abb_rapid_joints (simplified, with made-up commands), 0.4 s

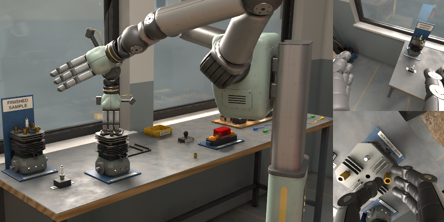R joints 111 -2 -122 78 -63 26 54, 573 19 203, 0 0 -100, -44 90 -1, 19, tips 0 -19 145, 23 13 145, 0 17 147, -23 12 145. L joints 42 139 -42 142 -12 0 -146, 470 421 470, 86 -7 -50, -8 -100 0, 126, tips 0 76 145, 23 -74 147, 0 -74 147, -23 -74 147. Torso joints 767. Base. Camera -253 1536 661, 36 -91 -22, -93 -37 1
T_ROB_R: MoveAbsJ [111.0,-1.7,-121.8,77.7,-62.8,26.5,53.6], v10, fine, tool0;
T_ROB_R: g_MoveTo 18.6;
T_ROB_R: Set_thumb [0.0,-18.8,144.5];
T_ROB_R: Set_index [23.0,13.0,144.9];
T_ROB_R: Set_middle [0.0,17.5,146.6];
T_ROB_R: Set_ring [-23.0,12.4,145.1];
T_ROB_L: MoveAbsJ [41.8,139.0,-41.8,141.5,-12.0,-0.4,-145.6], v10, fine, tool0;
T_ROB_L: g_MoveTo 126.1;
T_ROB_L: Set_thumb [0.0,75.7,144.9];
T_ROB_L: Set_index [23.0,-74.1,146.5];
T_ROB_L: Set_middle [0.0,-74.1,146.5];
T_ROB_L: Set_ring [-23.0,-74.1,146.5];
Set_torso [766.5];
Set_base [0.0,0.0,0.0];

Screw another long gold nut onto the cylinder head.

T_ROB_R: MoveAbsJ [115.7,-3.8,-129.5,80.6,-53.2,30.8,12.4], v80, fine, tool0;
T_ROB_R: g_MoveTo 18.1;
T_ROB_R: Set_thumb [0.0,-19.3,145.3];
T_ROB_R: Set_index [23.0,15.5,147.0];
T_ROB_R: Set_middle [0.0,15.5,146.6];
T_ROB_R: Set_ring [-23.0,14.3,147.2];
T_ROB_L: MoveAbsJ [41.7,138.9,-41.8,141.6,-12.0,-0.6,-145.7], v10, fine, tool0;
Set_torso [767.5];
